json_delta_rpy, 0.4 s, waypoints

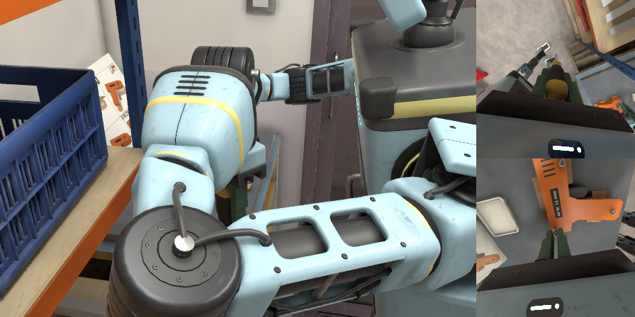R 462 -318 948, -1 0 -100, -100 2 1, 8. L 288 146 1154, -4 1 -100, 72 -70 -3, 29. Base. Camera 185 719 1571, 14 -86 -49, -99 -16 0

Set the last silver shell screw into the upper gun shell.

{"right": {"position": {"x": 0.2, "y": -0.8, "z": -7.1}, "rotation": {"roll": -0.2, "pitch": 0.0, "yaw": -0.7}, "grip": 0.05}, "left": {"position": {"x": 0.1, "y": 0.0, "z": -0.3}, "rotation": {"roll": 0.3, "pitch": 0.1, "yaw": 0.0}, "grip": 0.00}, "base": {"forward": 0.0, "left": 0.3, "turn_left": 0.0}}
